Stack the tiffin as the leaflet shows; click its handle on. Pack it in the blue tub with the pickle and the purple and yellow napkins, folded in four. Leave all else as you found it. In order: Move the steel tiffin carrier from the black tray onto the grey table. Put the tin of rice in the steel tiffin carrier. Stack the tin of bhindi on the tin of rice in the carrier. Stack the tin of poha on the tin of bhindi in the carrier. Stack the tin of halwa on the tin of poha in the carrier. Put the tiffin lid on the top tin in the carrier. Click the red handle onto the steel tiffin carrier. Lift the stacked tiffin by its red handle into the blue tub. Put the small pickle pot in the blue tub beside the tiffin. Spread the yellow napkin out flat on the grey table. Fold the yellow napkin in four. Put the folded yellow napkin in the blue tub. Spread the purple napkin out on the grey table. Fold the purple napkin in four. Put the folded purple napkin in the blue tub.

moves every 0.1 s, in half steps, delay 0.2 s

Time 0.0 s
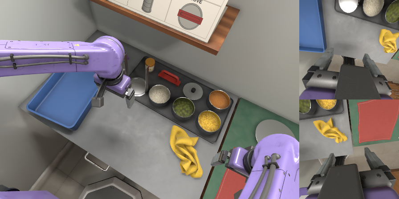C563 R566638261500600500588500453094e507551211 L479636319500600500588500453094e403561288

hold
L498500499
L495500497 B501500499
R501500498 L495500495 B503500497
R503500495 L492500492 B505500496
R505500495500502500500 L491500490500498500500 B506500495
R503500495e495502503 L487500487 B507500494
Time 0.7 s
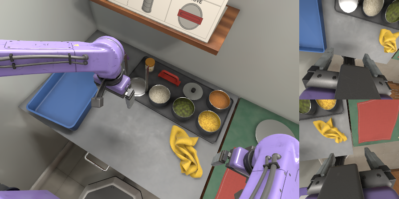C563 R567638261500600500588500452094e507551211 L479635319500600500588500452094e403561289

R502500493e493502504 L482500486 B508500492
R501500494500502500500e493502504 L477500483500498500500 B509500491
R502500493e497500503 L475500483500496500500 B510500491
L473500482 B511500491
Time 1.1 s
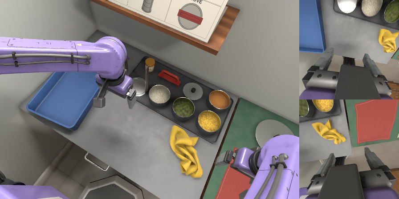C563 R570638260500600500587500450094e508551213 L481636319501600500587500451094e404560291

L471500480500496500500 B511500491
L469500481500496500500 B511500491
R500500498 L469498481500496500500 B511500491
L469498481498496500500 B511500491
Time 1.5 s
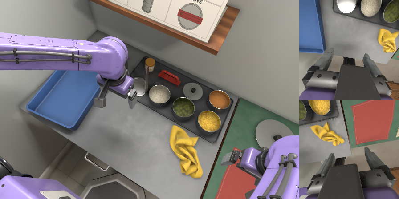C563 R574638260500600500585500447094e510551215 L481636319501600501587500451094e404558294

L471500482499496502500 B510500491
L472500484499496502500 B509500492
R500500502 L473500484500496500500 B508500493
R499498502 L474500486500496500500 B507500494
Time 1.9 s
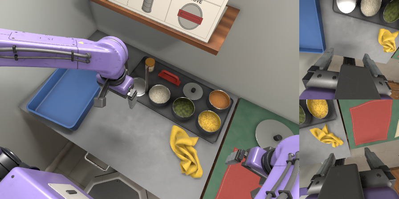C563 R577638261500600500584500445094e512551217 L481636319500600500587500451094e403557296

R497498505 L477500489500496500500 B506500494
R497500505 L480500493e481502498 B505500496
R497500505500498500500 L485500495500496500500e484504500 B504500497
R498500507 L489500496
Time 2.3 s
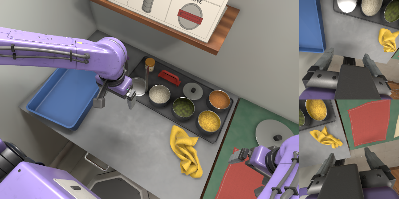C563 R580638261500600500583500444094e514551219 L480636318500600500587500451094e402557298

R498500507e505498495 L491500498
R497500505500498500500 L494498499
R497500503 L494498499
hold
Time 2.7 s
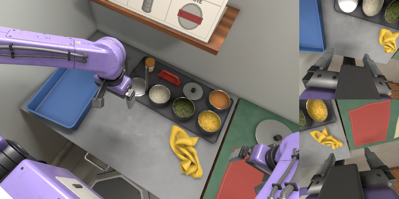C563 R580638263500600500583500444094e515551220 L479636318500600500588500452094e401557299

hold
hold
L500500500
hold
hold
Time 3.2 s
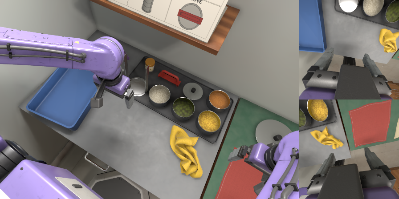C563 R579638263500600500583500445094e515551219 L479636319500600500588500452094e400557299

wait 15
L500504508502500500460
L498508519505500497460e490512517
L495516538511502493460e478526536
L493522557514502490485e465542553
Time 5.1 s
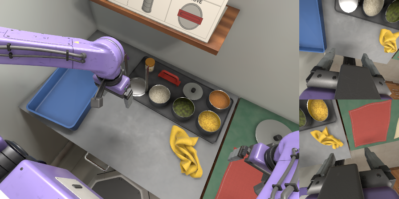C563 R579638263500600500583500445094e515551219 L479636319501600501588500452070e400557299

L489530577520502489500e459554561
L489534591523502486500e460556555
L490536597525502486500e463550542
L491536599527502485500e466540531
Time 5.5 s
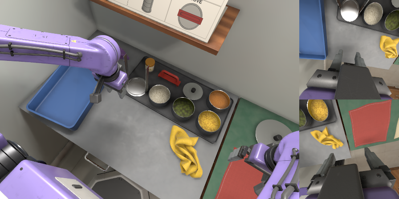C563 R579638263500600500583500445094e516551219 L478640329506599509587500451041e396563306

L489536599527502485500e471536525
L489536599527502485500e472534521
L489534593525502486500e476532518
L491530582524502488500e479530517
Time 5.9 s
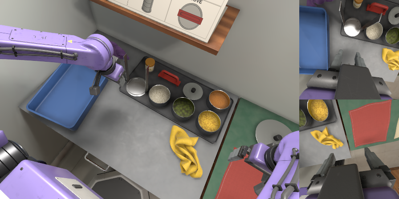C563 R579638263500600500583500445094e515551219 L476646345514596523587500450041e390570312

L492522562519502491500e484522512
L496514542513502493500
L497506523
hold
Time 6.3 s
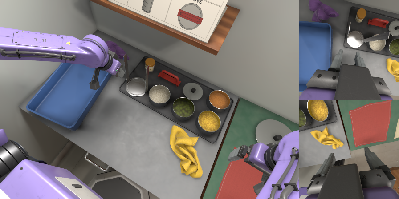C563 R579638263500600500583500445094e515551219 L474650358520592534586500449041e387575315

L499500504502500500500
hold
L500500500
hold
L500500502500500500486
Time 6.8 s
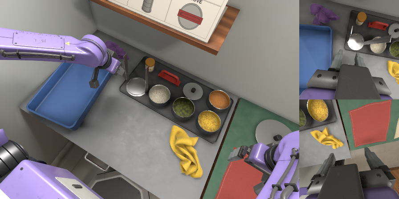C563 R579638263500600500583500445094e515551219 L474651360522591536586500449041e386577316

L503504505
L508508515
L514514525
L519520537
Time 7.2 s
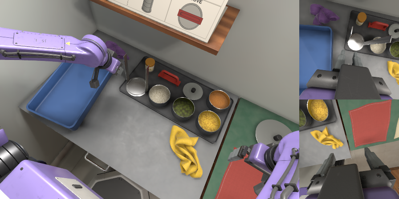C563 R579638263500600500583500445094e515551219 L474651360522591536586500449027e386577316

L523524546
L525528552502502500500
L525530554e538520528
L525528552e535522527
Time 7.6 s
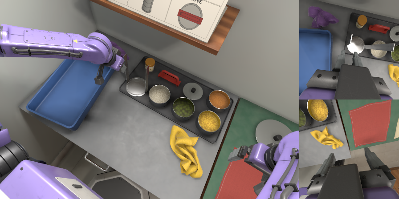C563 R579638263500600500583500445094e515551219 L477655367521591536586500449027e390577319

L524524548e533522525
L520520540
L515514529
L508510517
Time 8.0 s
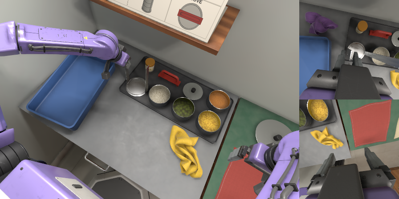C563 R579638263500600500583500445094e515551219 L481659375522591536586500448027e397580323

L504504507
hold
hold
L500500500500500500474
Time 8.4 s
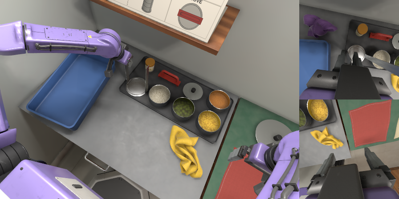C563 R579638263500600500583500445094e515551219 L483661378522591536586500448027e399582325

hold
hold
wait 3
L500492500
L500484500
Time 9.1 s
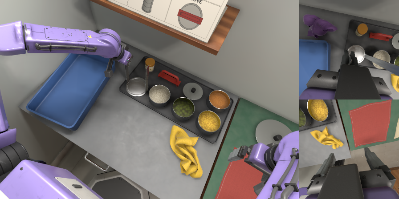C563 R579638263500600500583500445094e516551219 L483661378522590536585500448007e399582325

L500470498500502500500
L501462496500506500500
L502460489500514500500
L503464485500520500500
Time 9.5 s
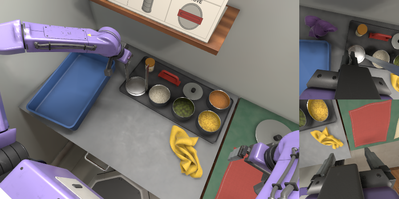C563 R579638263500600500583500445094e516551219 L483659378522591536585501448007e399581324

L503476479500528498500
R498500500500500500460 L502484475500532498500
R495502505500502500460 L501492471500536498500
R488504511500502500460 L503492470500536498500e466524504
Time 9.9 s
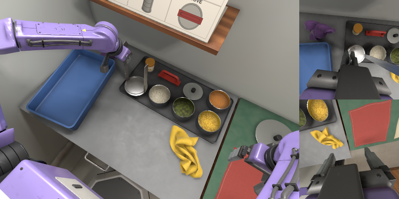C563 R579638263500600500583500445094e516551219 L483653375526591533578501438007e396581323

R479510524500504500466 L503496470500536500500e470526505
R468514537500508500500 L503498468500536500500
R458520549500510500500e493506514 L505498468500538500500
R450522557500512500500e505502505 L506498466500538498500
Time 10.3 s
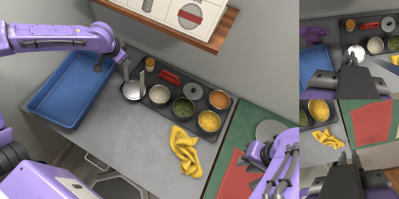C563 R577639265500600500582500443020e515551220 L484652371532591528564501423007e391584324

R447524562500512500500e511500504 L506498466500538498500
R445524562502514500500e512502507 L506498466498536499500
R445524562502514500500e515504511 L506498464498536500500
R445524562500514500500e521504511 L506500464498536500500
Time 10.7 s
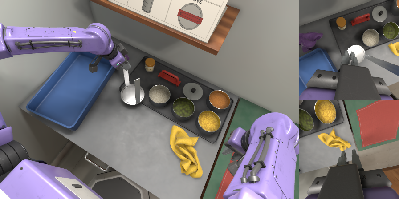C563 R569643275500600499578500438020e515552222 L485652365538590520546501411007e387588324

R444524565500512500500e528506512 L505498462500536500500
R445524564500512502500e521510520 L505498462500536498500
R445526564502512501500e520512524 L505498460500536498500
R445524564502514501500e521514526 L507500459498538499500
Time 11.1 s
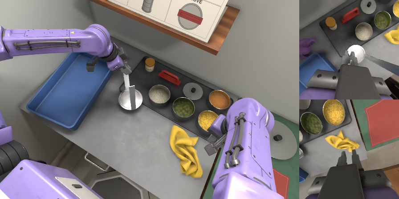C563 R560647285500600499573499432020e517553224 L485652359540591512526501403007e385590325

R444524565502514500500e519516528 L506498457500538500500
R443524563500514500500e518520533 L506500457500538500500
R445524562500512500500e519522535 L506500455500536500500
R445524562500512500500e519524537 L504502456498536500500
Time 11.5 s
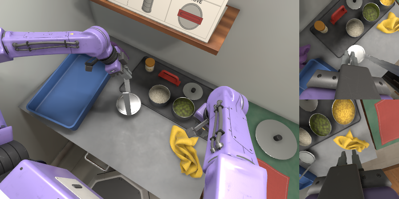C563 R551651296500600500568500426020e521555228 L486652353542591503505501400007e384592325

R448522558502512500500e513524536 L504502456498536500500
R455520552502510500500e508522533 L503504454498536500500
R466516539502508501500e506518525 L503506452498538499500
R477510526e509514519 L503506452498538499500
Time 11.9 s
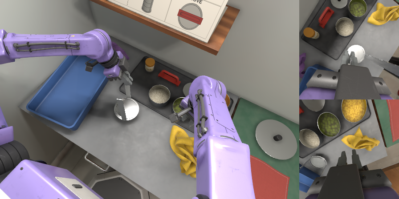C563 R543654305500600499563499422020e523559235 L487653346542591495486501401007e384594326

R487506513e506508509 L503510454500536500500
R493502506500502500500e505504503 L504516456500532500500
Re502500501 L504522464500526500500
L502526473498520500500
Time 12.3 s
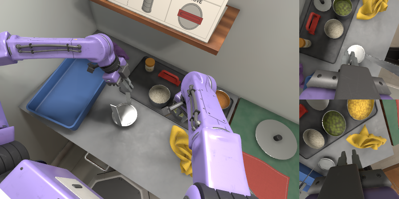C563 R538657311500600500560500420020e524562238 L488654338539591485463500407007e385595327

L500526484
L498522492
L499514496
hold
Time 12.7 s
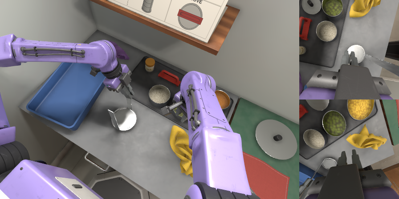C563 R538657311500600500560500420020e524562238 L488659334537591481453500412007e386596328

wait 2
L500500500
L500502500
L500504500
L500504500
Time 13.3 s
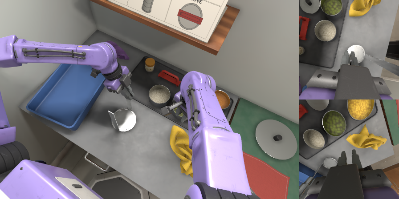C563 R538657311500600500560500420020e524562238 L488660333537591480453500412007e386597328

L500506498
L500506498
L500506498
L500506500
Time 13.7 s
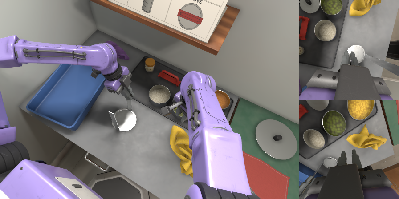C563 R538657311500600500560500420020e524562238 L488661333537591481453500412007e387597328

L500506500
L500506500
L500498500
hold
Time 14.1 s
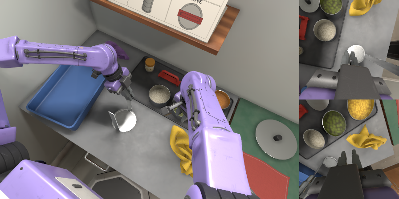C563 R538657311500600500560500420020e524562238 L488662333537591480453500412007e387597328

hold
hold
L500498498
hold
L500500498500500500523
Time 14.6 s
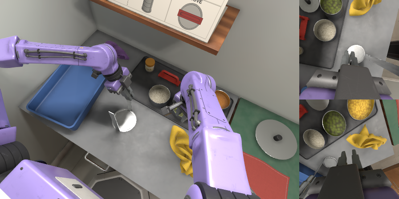C563 R538657311500600500560500420020e524562238 L488662334537591480453500412007e387597328

hold
hold
hold
hold
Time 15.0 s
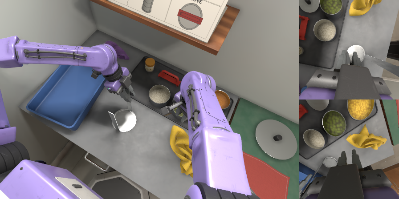C563 R538657311500600500560500420020e524562238 L488662333537591481453500412030e387597328

hold
L498500500
L495498503
L487494505
L476488512
L463484519
L452478524
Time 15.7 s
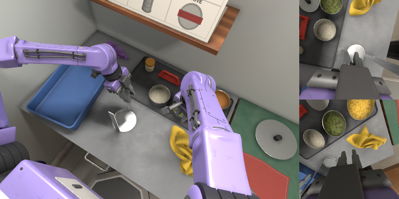C563 R538657311500600500560500420020e524562238 L488662334537591480453500412030e386598328

L444474524
L439470519
L435470511500502500540
L433468506500502500540
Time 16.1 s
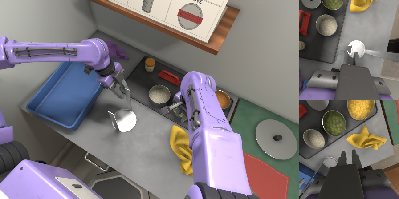C563 R538657311500600500560500420020e524562238 L482659337537591481453500412030e380599326

L432466500500502500540
L432466498498500500540
L433466495499500502540
L439470494499500502540
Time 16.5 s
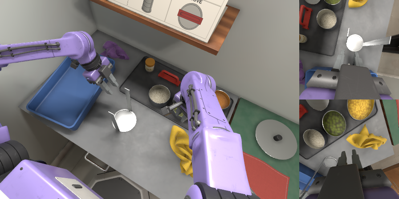C563 R538657311500600500560500420020e524562238 L470653339538590480453501412030e370603321

L446472497500502502540
L458478498500502500524
L471484499
hold
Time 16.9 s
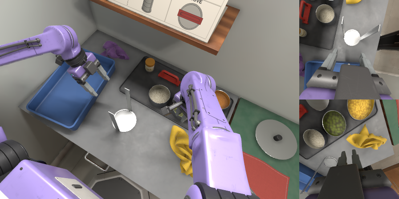C563 R538657311500600500560500420020e524562238 L460649338538590480453500412070e362609315

hold
hold
hold
hold
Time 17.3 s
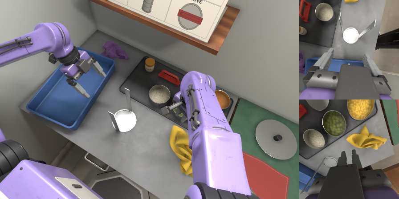C563 R538657311500600500560500420020e524562238 L455646338538590480452500412094e360611314

hold
R498504507500502500497
R494510516
R488522534500506500500e511524528
R481532550500508500500e514538542
R473542568500512500500e521554555 L500500500
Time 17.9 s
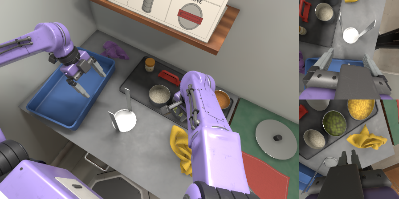C563 R538657312500600500559500419017e524562239 L455646338538590480452500412094e360611314

R470550579502514500500e521566561
R467552586502514500500e524578564
R467554586502514500500e522588565
R470554581502514500500e518592559
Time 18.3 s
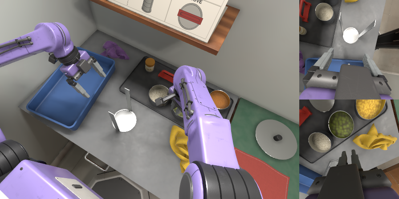C563 R534663321500600499555499416017e527570247 L455646338538590480452500412094e360611314

R474556570502512501500e516592552
R480558554502510501500e514582540
R486560538e505568532
R493560520502504500500e502552524
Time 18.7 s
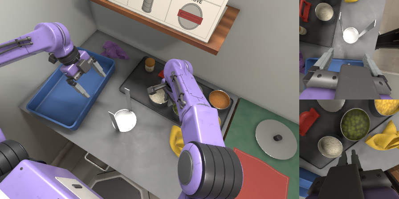C563 R529672335500600499548499412017e530585258 L455646338538590480452500412094e360611314

R496558509e504540516
R499554502e513536509
R500548500e512530507
R500536500e510524506
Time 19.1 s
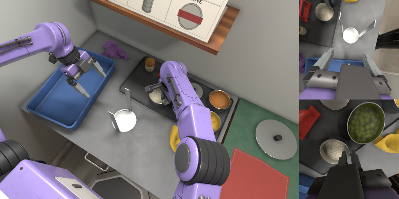C563 R527682340500600499545500411017e531595262 L455646338538590480452500412094e360611314

R502526500
hold
hold
hold
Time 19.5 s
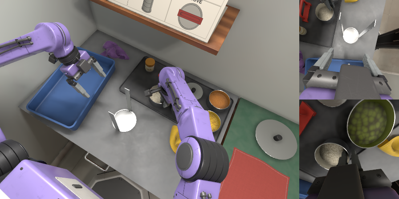C563 R527689340500600500545500411017e533600263 L455646338538590480452500412094e360611314

hold
R500500500500500500483
hold
hold
hold
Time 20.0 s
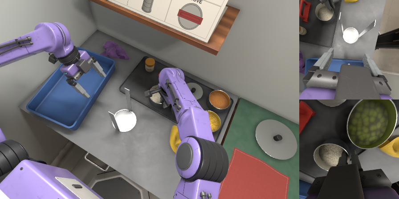C563 R527690340500600500545500411012e533600263 L455646338538590480452500412094e360611314

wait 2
R500496500
R500488500
R500476500
R500466498
R498460492500496500500
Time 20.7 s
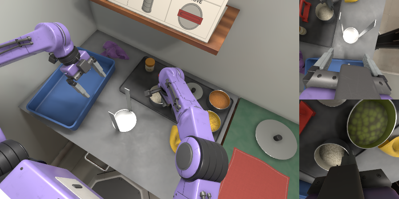C563 R527689340500600500545500411004e533600263 L455646338538590480452500412094e360611314

R494460483500490500500
R488468468500484500500
R485478454500478500500
R482490441500472500500
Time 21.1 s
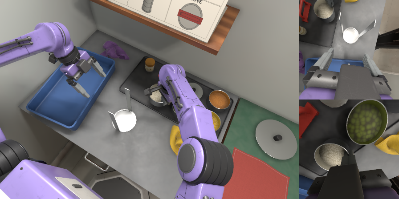C563 R526683338500600500548500412004e533596262 L455646338538590480452500412094e360611314

R478496435500468500500
R477500431500466502500
R477500431500464502500
R477500431500464500500
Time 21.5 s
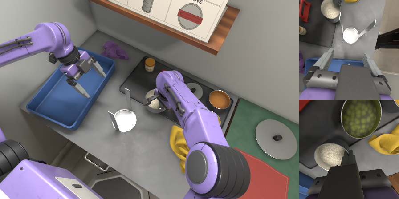C563 R523681329500600500561500421004e535587257 L455646338538590480452500412094e360611314

R476502432500464500500e517466469
R469504431500466500500e514470472
R464506435500468500500e511474477
R455510443498470500500
